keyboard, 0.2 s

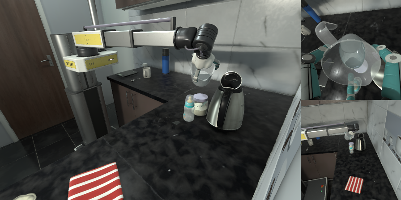R 251 205 716, 25 65 71, 44 58 -69, 109, tips 0 -62 147, 54 31 147, -54 31 147. Camera 462, -3 45 89, 100 6 0

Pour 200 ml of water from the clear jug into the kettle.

> d37 r4 s9 i3 e7 j2 x15
